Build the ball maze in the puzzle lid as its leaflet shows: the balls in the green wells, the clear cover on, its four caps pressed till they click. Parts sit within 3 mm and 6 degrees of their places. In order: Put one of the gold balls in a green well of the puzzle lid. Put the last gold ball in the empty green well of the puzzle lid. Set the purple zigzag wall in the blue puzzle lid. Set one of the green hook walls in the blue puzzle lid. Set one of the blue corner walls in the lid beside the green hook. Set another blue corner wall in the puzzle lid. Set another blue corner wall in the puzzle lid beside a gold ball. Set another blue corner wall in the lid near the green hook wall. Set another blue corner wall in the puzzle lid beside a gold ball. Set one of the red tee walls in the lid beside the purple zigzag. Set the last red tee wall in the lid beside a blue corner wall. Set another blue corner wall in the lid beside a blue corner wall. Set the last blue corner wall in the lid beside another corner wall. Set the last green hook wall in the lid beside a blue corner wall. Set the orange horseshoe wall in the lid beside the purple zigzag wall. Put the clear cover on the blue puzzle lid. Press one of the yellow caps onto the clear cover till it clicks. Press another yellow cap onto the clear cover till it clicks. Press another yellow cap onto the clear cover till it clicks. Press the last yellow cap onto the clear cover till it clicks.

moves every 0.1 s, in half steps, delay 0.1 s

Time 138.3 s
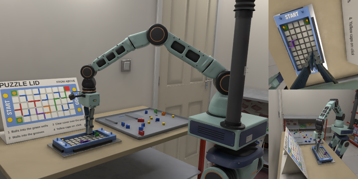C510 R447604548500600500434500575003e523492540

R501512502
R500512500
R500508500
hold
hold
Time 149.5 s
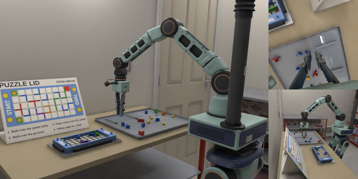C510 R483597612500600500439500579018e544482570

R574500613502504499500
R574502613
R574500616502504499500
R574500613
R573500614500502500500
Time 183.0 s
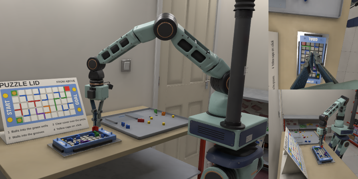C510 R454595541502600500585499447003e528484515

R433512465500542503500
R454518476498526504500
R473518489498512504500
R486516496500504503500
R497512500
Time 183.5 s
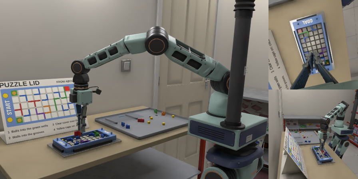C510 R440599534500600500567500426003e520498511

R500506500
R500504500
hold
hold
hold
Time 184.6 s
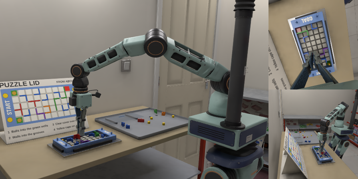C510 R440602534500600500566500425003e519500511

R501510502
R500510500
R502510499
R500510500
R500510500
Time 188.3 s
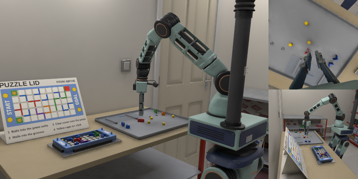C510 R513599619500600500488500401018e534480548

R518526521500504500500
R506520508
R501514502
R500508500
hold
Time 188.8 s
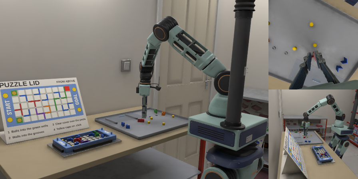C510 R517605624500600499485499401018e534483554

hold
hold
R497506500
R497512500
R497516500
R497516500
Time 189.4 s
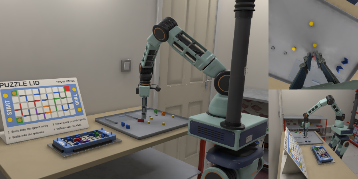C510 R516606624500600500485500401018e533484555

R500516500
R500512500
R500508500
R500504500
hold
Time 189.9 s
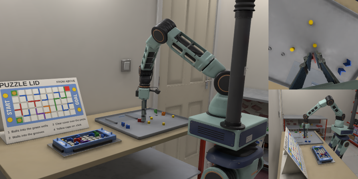C510 R516610624500600500485500401018e532486556

hold
R500500500500500500482
hold
hold
hold
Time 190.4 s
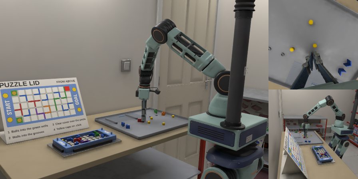C510 R516610624500600500485500401003e532486556

hold
hold
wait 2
R500478500
R497458497500498500500
R490444485500492500500
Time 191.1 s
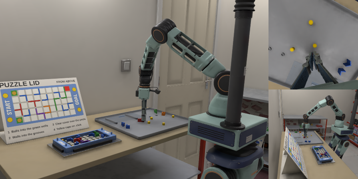C510 R516608624500600500485500401003e532485555

R475442471500482500500
R456456448500464500500
R435474426499448498500
R420490411500436497500e495488447
R412498402500430500500e493492448
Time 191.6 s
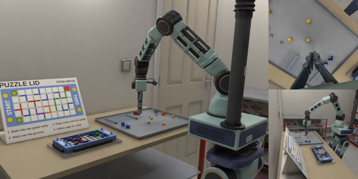C510 R507596613500600500511500401003e536477546

R413502400500428500500
R413500400497428500500
R412500399497428500500
R412500399498428501500
R416500401500430500500
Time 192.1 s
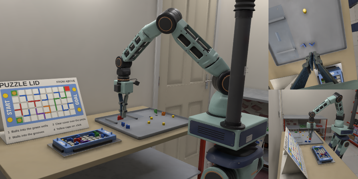C510 R483595586500600500571500430003e534476534

R414502398500428500500
R413502400498428501500
R413500400498430501500
R415500402498430501500
R412502399498428501500
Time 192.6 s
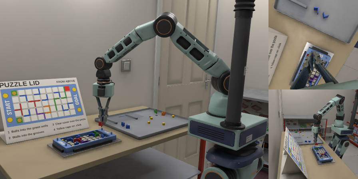C510 R460595558500600500599500490003e529482526

R413502400500430500500
R415500399500430500500
R425504411498440501500
R437508425498450501500
R452514443498466501500
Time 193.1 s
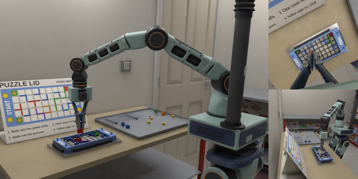C510 R438596532501600500585499552003e519497521

R465518459498482501500
R480518480
R491516492498498501500
R497510497
R500506500
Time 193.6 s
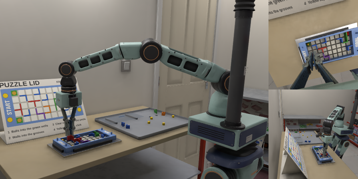C510 R430600522500600500575500566003e514508519

R500504500
R500504500
hold
R500502500
hold
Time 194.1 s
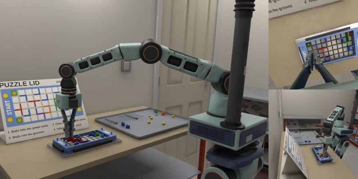C510 R429601522500600499575500566003e514509519

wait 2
R500504500
R500510500
R500512500
R500512500
R500512500
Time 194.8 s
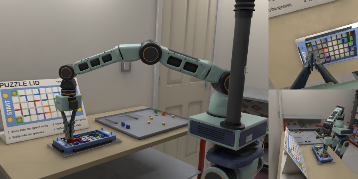C510 R429603522500600499575500566003e514509519

R500512500
R500510500
R500510500
R500510500
R500510500
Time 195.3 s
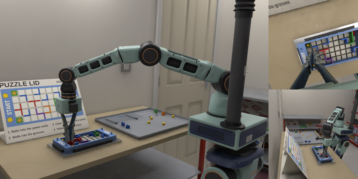C510 R429606522500600499575500566003e514511519

R500508500
R500504500
hold
hold
R500502500500500500510
R500502500500500500505
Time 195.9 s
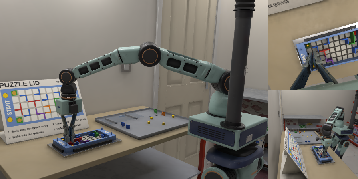C510 R429607522500600499575501566003e513511519

hold
hold
hold
hold
hold
hold
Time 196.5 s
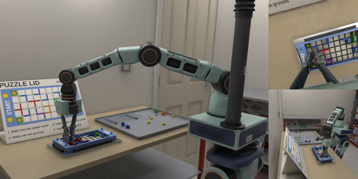C510 R429607522500600499575501566011e513512519

R501478502
R505460509500500500507
R520452533501496502500e517450501
R540462560502494499500
R558476587500490500500
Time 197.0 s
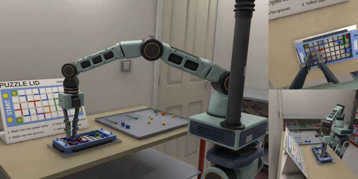C510 R432600527499600500574501567018e515505519

R570490608499488498500
R574498613500488497500
R573500611500486497500
R576500614502486499500
R577498616502486499500
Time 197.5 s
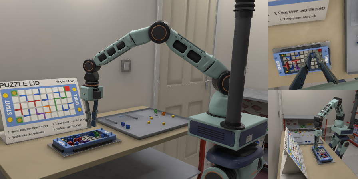C510 R451598556499600500565501576018e525488532

R577498616500486497500
R573500611500488497500
R573502611500488497500
R576502611500486500500
R569504604500488500500
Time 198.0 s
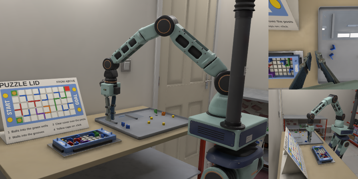C510 R472598587500600500555500583018e534480548

R557510586502490499500
R542520562500492497500
R528528542
R514528522e492514509
R505520506
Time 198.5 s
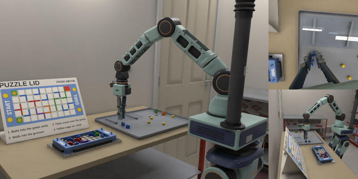C510 R484603605500600499549501587018e539481560

R500512500
R500508500
hold
hold
hold
R500504500501498502500
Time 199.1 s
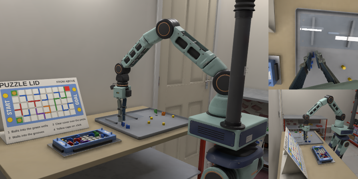C510 R484605606500600500549500587018e537483560

R500510500
R502514499500498500500
R502516499
R500514500
R500510500
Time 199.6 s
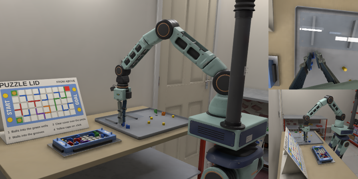C510 R484608605500600500548500588018e536484561

R500506500
R500504500
hold
R500502500500500500482
hold
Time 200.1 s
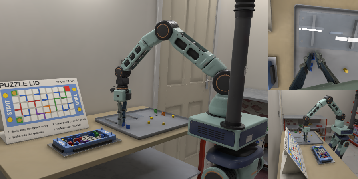C510 R484610605500600500548500588018e536484561

R500500500
hold
hold
hold
hold
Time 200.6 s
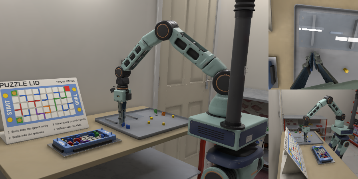C510 R484610605500600500548500588003e536484561

hold
R500480500
R499458498
R491442486500502500500
R480442467500506500500
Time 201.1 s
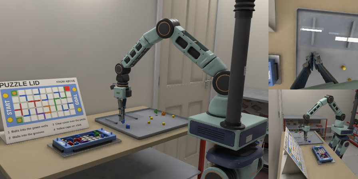C510 R484604605500600500548500588003e537482560

R460456440500512500500
R446476417500514500500
R433490399500516500500
R428496390500518500500
R426500387500518500500
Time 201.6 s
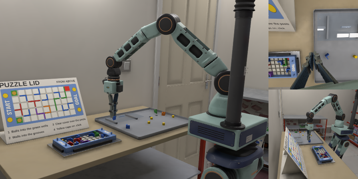C510 R471595585500600500559500581003e536478549

R428500390500516500500
R428502390498518501500
R429502395500518503500
R436504400498516501500
R446506415500512500500
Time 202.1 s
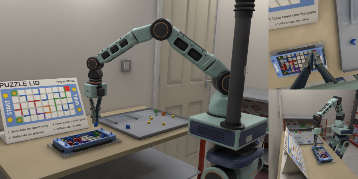C510 R451595555500600500571500570003e527485533

R458512438498508501500
R472516458500506503500
R485518476
R492516491
R496510498
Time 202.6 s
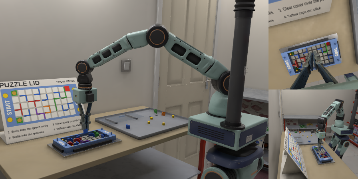C510 R443599542500600500575500566003e522492526

R500506500
R502506499
hold
R500502500
hold
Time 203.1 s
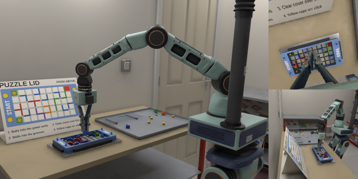C510 R443601542500600500575500566003e521493526

hold
R500504500
R499508498
R497510500
R497510500
R500512500
R500512500
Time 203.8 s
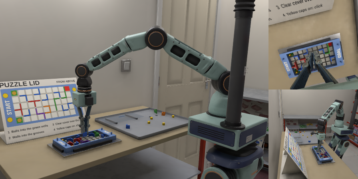C510 R443603542500600500575500566003e520495526

R500512500e495508494
R500512500
R500512500
R502512499
R500508500
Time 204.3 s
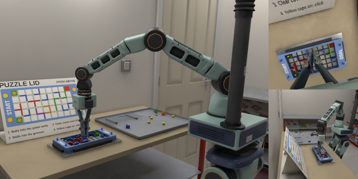C510 R443606542500600500575500566003e519496525

R500504500
hold
hold
R500500500500498500510
R500500500500498500505
hold
